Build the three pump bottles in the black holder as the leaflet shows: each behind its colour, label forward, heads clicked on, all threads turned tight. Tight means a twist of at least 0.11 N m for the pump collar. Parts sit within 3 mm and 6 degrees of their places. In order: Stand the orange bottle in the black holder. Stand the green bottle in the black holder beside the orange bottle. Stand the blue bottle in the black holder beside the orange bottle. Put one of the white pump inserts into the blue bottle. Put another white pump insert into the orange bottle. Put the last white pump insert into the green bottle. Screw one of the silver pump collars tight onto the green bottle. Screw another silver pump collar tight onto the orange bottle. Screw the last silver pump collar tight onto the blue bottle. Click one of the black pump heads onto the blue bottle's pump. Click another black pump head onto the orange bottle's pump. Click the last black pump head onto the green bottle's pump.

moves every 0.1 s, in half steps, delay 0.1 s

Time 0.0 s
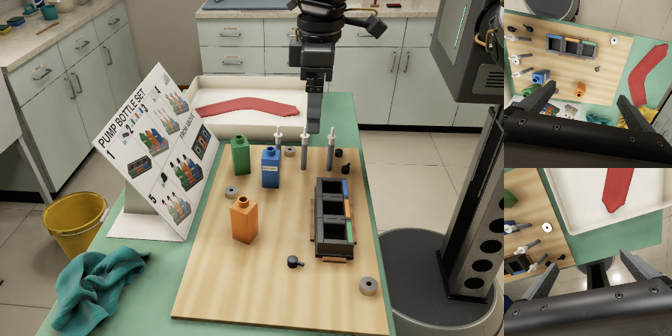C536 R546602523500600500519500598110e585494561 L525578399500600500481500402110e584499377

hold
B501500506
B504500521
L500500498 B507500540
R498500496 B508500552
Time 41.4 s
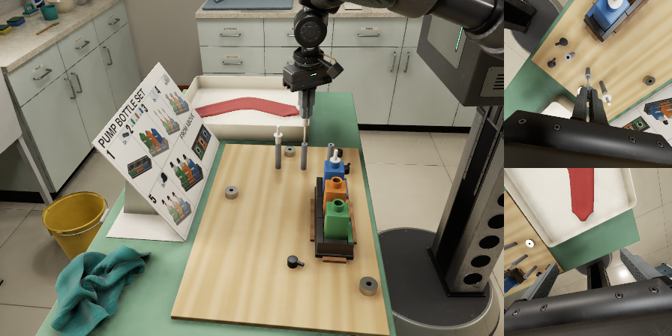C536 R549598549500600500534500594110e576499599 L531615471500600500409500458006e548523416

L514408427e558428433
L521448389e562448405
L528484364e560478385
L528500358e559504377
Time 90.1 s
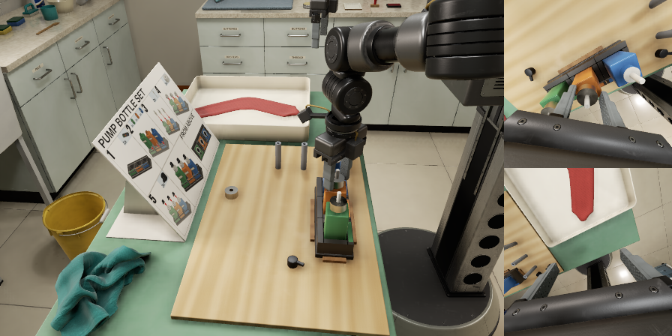C536 R549598549500600500534500594110e576499599 L542632418500600500569500572042e566537368

L502500500500380500500
L502500500500380500500e500502500
L502500500500380500500
L500500500500380500500
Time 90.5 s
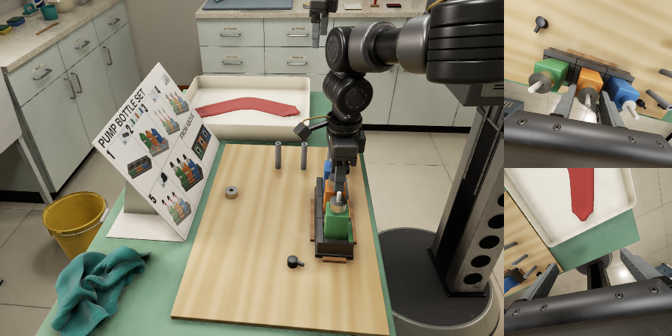C536 R549598549500600500534500594110e576499599 L543632418500600500496500600042e567538367

L500500502500378500500e498502502
L500500500500378500500
L500500500500404500487
L502500500500446500500
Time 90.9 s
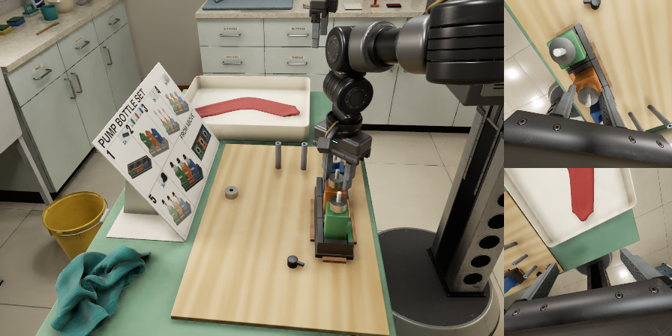C536 R549598549500600500534500594110e576499599 L542631418500600500425500566042e566538367

hold
hold
L500500500500524500500
L500500500500566500494
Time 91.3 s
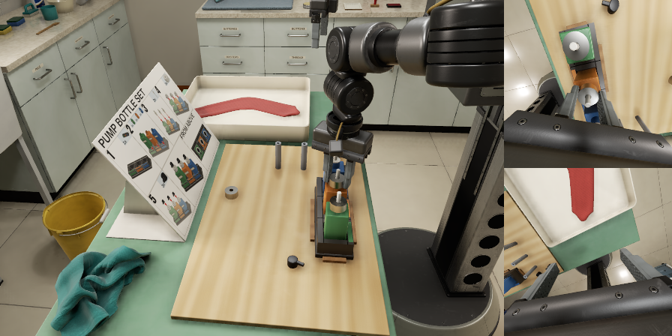C536 R549598549500600500534500594110e576499599 L543632418500600500417500556033e567539367

L500500500500602500500e500492504
L500500500500616500500
L498500500500620500500
L498500500500620500500
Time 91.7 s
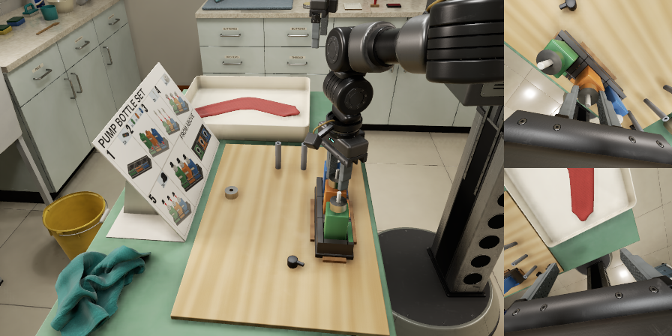C536 R549598549500600500534500594110e576499599 L543632418500600500468500595033e566538368

L500500500500620500500e500494504
L500500500500618500500
L500498502500620500500
L500500502500620500500e500492500
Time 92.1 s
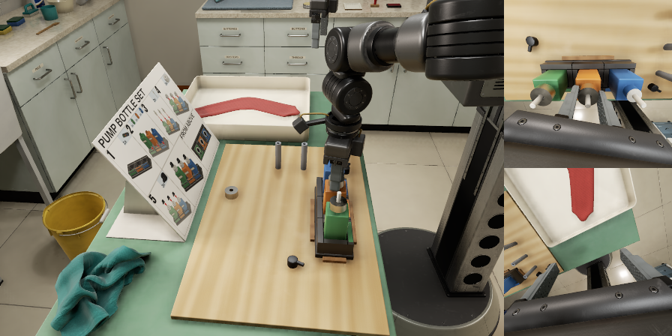C536 R549598549500600500534500594110e576499599 L542632418500600500545500589033e566538368

L500500502502620500500
L500500502502618500500
L500500502502618500500
L502500502500620500500e500494502
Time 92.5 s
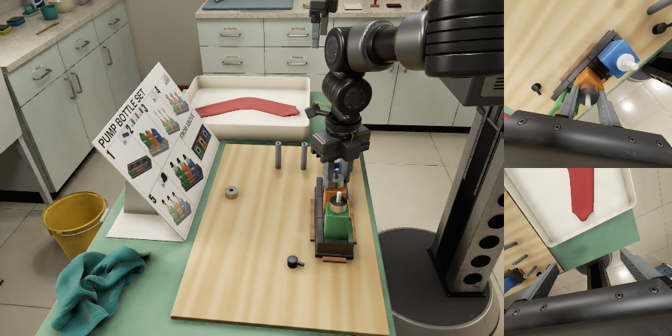C536 R549598549500600500534500594110e576499599 L542632418500600500596500530033e566537369

L502500500500618500500
L502500500500620500500
L500500500500614500500
L500498500500604500500e500492504
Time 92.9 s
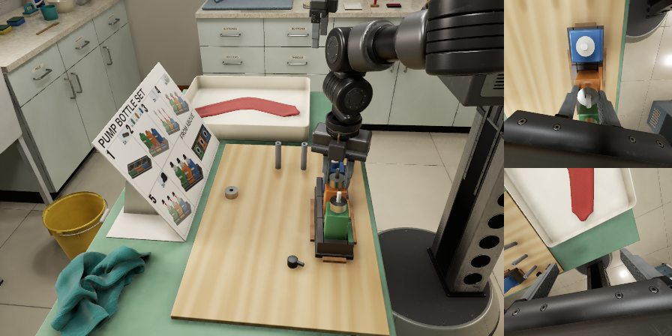C536 R549598549500600500534500594110e576499599 L542632418500600500588500452033e566536369

L500498500500584500500
L500498502500560500500
L500498502500538500500
L500500502500524500500
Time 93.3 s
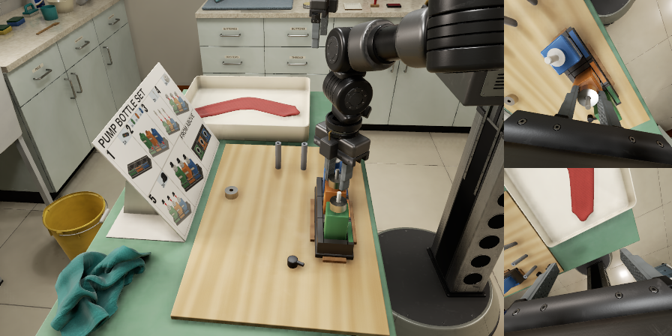C536 R550598549500600500534500594110e576499599 L542632418500600500554500416034e566535369

L500500500500514500500
hold
hold
L500500500500502500511
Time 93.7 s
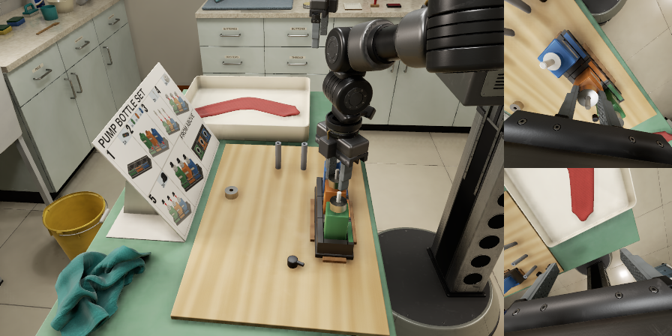C536 R550598549500600500534500594110e576499599 L542632418500600500547500412033e566535369

hold
hold
hold
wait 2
L500470500
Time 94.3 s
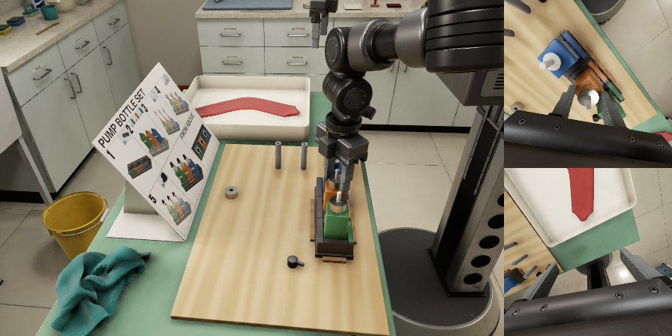C536 R549598549500600500534500594110e576499599 L542632418500600500546500411044e566535369

L498442502500496500500
L481414510500476500500
L462414519500454500510e504446526
L435450531500426500500e476466548
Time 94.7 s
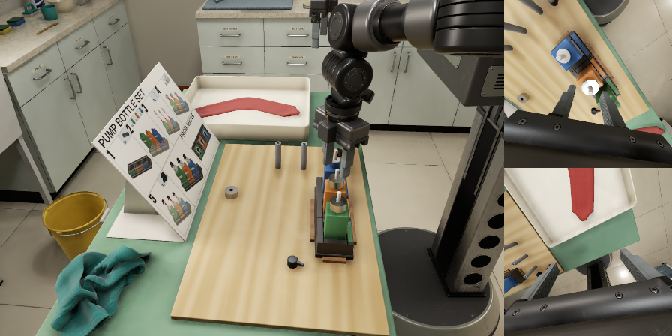C536 R550598549500600500534500594110e576499599 L540620419500600500554500416044e568530369

L419504537500406500500
L408544540500394498500
L406556540500390500500
L406558540500390500500
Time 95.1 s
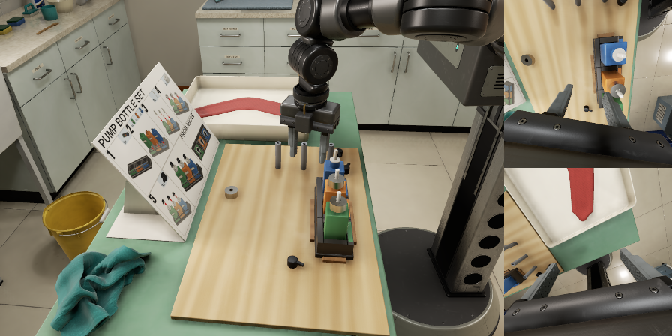C536 R549598549500600500534500594110e576499599 L525621426501600500593499464054e561528379

L408558542500390502500
L408558542500390502500
L408560542500392502500
L408560540500394502500
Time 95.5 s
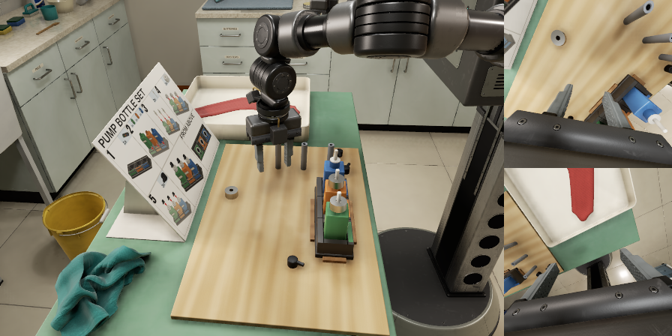C536 R550598549500600500534500594110e576499599 L507632434501600500593499536054e549539393

L410558539500396502500
L421550535498406502500
L431544530498420502500
L446538525500436502500
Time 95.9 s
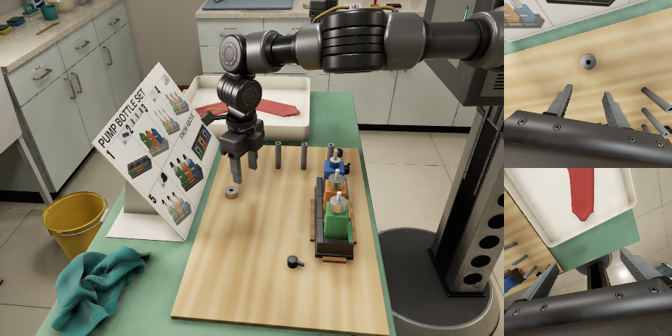C536 R549598549500600500534500594110e576499599 L491642441501600500551499586054e541552410

L456536518500448502500
L471532512500466502500
L484530505498482502500
L494518499
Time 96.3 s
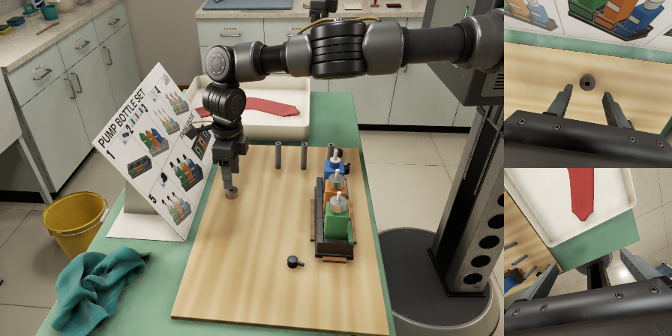C536 R549598549500600500534500594110e576499599 L483649445500600500522500598054e539561425

L498508500500498502500
hold
hold
hold
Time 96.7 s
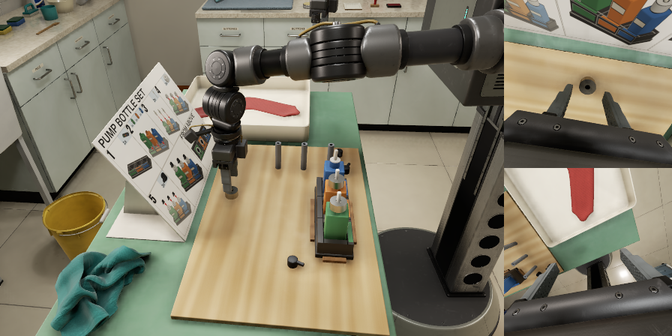C536 R550598549500600500534500594110e576499599 L482650445500600500520500598054e539563427

L500522500
L500542500
L500550500
L498538500
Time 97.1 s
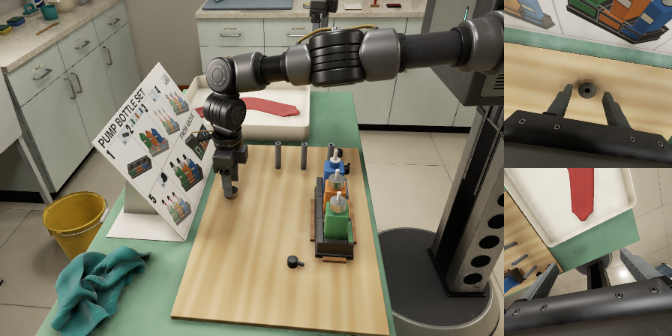C536 R550598549500600500534500594110e576499599 L483655445500600500520500598054e539566428

L500522500500500500500
hold
hold
L500500500500500500476
hold
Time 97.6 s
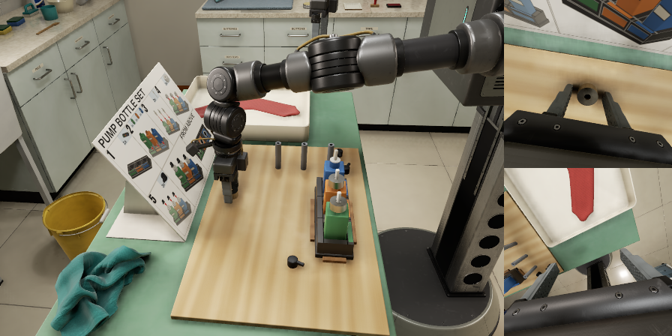C536 R550598549500600500534500594110e576499599 L482659445500600500520500598054e539569430

hold
hold
hold
hold
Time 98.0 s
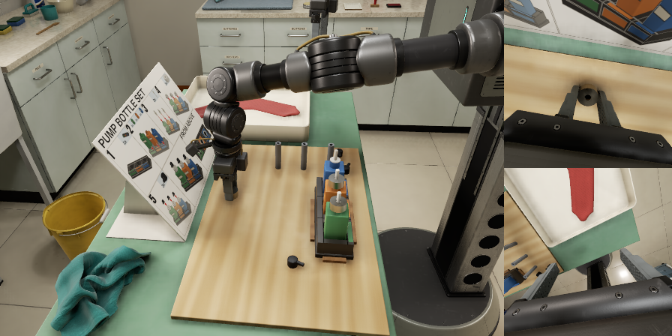C536 R549598549500600500534500594110e576499599 L482659445500600500520500598033e539569430

hold
L500500500500500500497
L500500500500500500497
L502500500500500500497
L502500500500500500497
L500500500500500500497
L500500500500500500497
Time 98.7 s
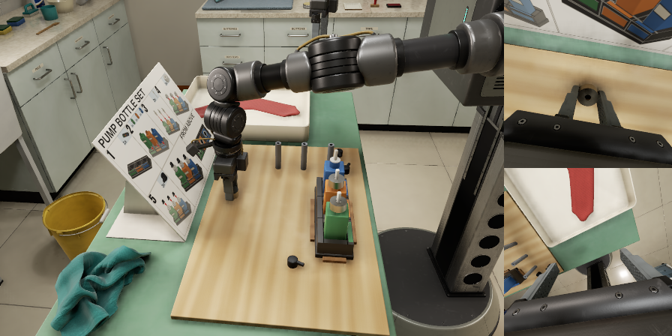C536 R549598549500600500534500594110e576499599 L482659445500600500520500598033e539569430

L500500500500500500497
L500500500500500500497
L500500500500500500497
hold
L502496500500498500500
L508474499500490500497
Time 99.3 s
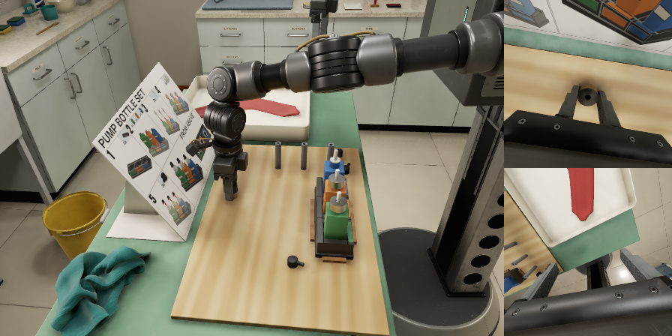C536 R549598549500600500534500594110e576499599 L482659445500600500520500598033e539570430

L518448496500474500500
L543434494500440500500
L567436490500410498500e511462397
L579442489500394500500e519466395
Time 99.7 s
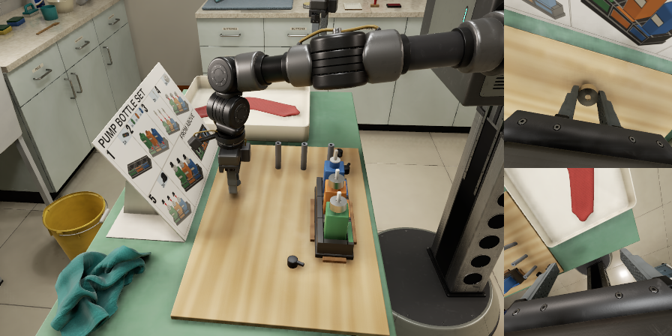C536 R549598549500600500534500594110e576499599 L486652445500600500502500600033e539564421

Re500500498 L579446489502390500500e522454412
L579448491502388498500e522440430
L581448491502386498500e525422442
L585448491500384498500e528412452
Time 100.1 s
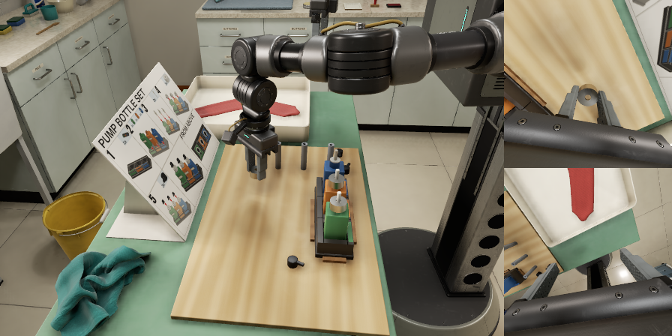C536 R549598549500600500534500594110e576499599 L501641442499600500435499576033e543555402

L589448490500384496500e532416457
L587444487502382496500e533424461
L589446488502380496500e534444459
L587446487500380498500e535442463
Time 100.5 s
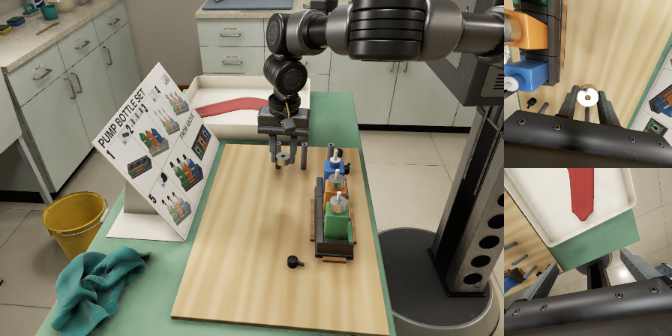C536 R550598549500600500534500594110e576499599 L517630440499600500400499509033e549539393

L587446489500380498500e535448465
L583448489500384498500e535456467
L577454490500394496500e534456473
L565468491500410496500e530458482
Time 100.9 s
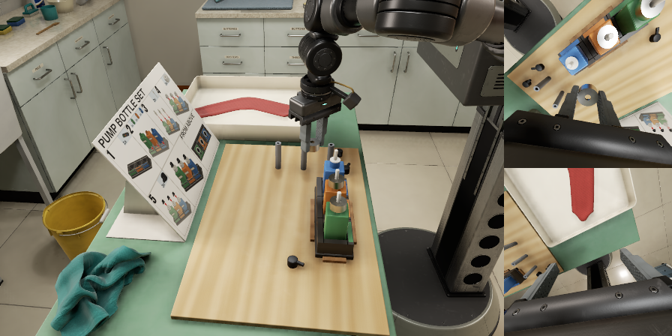C536 R549598549500600500534500594110e576499599 L533620438499600500424499436033e556530385

L553484492500426498500e521470488
L537506495500448498500
L520522498500470498500
L508524499500488498500
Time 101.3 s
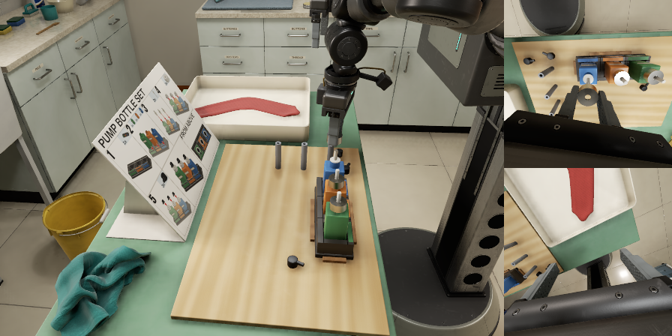C536 R550597549500600500534500594110e576499599 L544616437499600500465500406033e560524382

hold
hold
hold
hold
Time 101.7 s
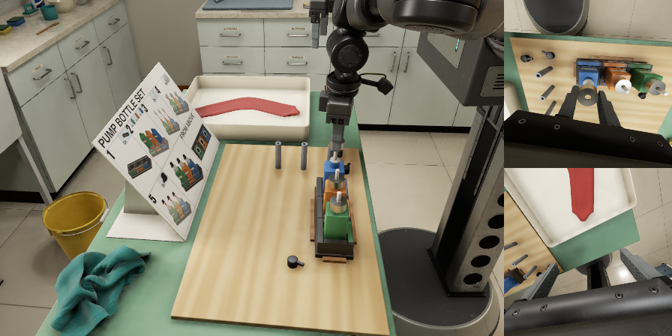C536 R549598549500600500534500594110e576499599 L545619437500600500470500405033e559526382

L500520500
L500538500
L500548498
L500542498
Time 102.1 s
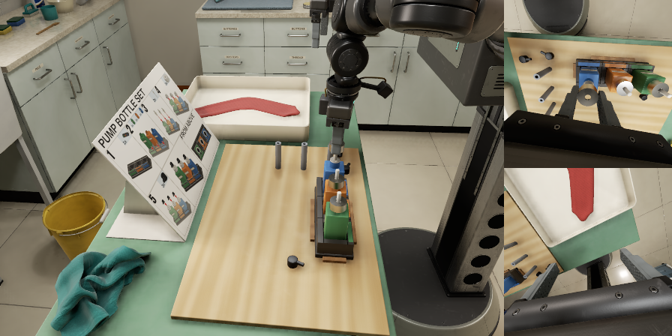C536 R550598549500600500534500594110e576499599 L545623437500600500470500405033e558529383

L502536500
L502526500
L500514500
L500506500
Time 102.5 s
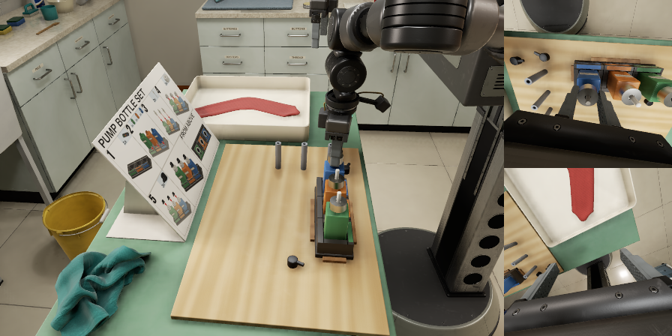C536 R549598549500600500534500594110e576499599 L545630436500600500470500405033e556534383

hold
hold
L500504500500548500500e500496502
L500504500500598500500
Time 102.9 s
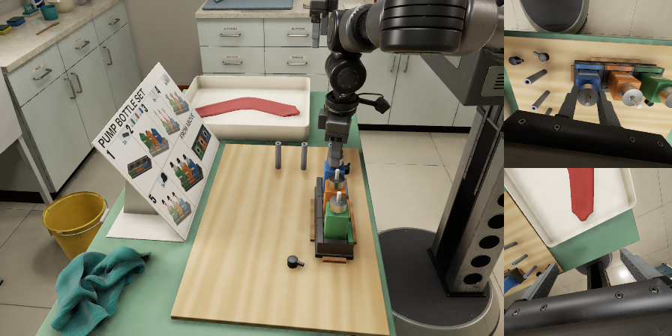C536 R550598549500600500534500594110e576499599 L545630437500600500470500405033e556534383

L500504498500630500500
L502504498500634500500e500500502
L502504498500634500500
L502504498500632500500e499496506
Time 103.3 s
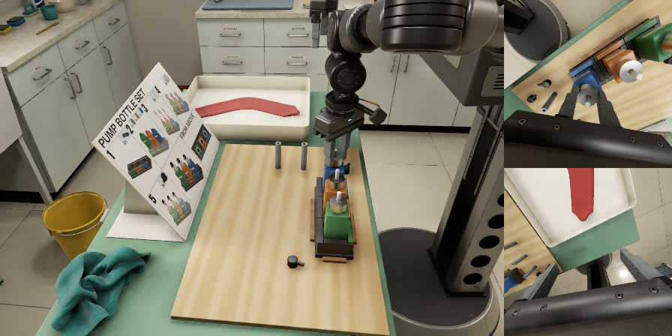C536 R550598549500600500534500594110e576499599 L545630436500600500414500449033e556534383

L500504500500632498500
L500504500500632498500
L500504500500634500500e500498502
L502502500500634500500
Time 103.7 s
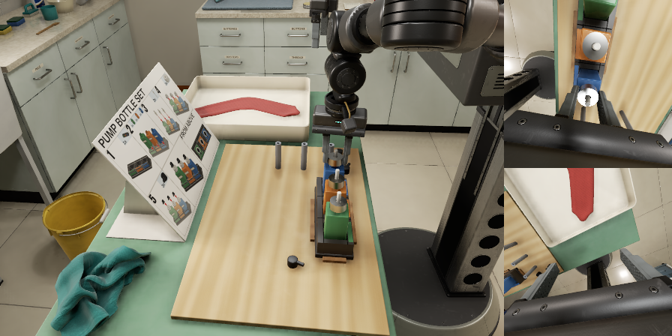C536 R550598549500600500534500594110e576499599 L545630436500600500406500534033e556533383

L502502500500634500500
L500502500500632500500e500498502
L500502500500634500500
L500502500500632500500
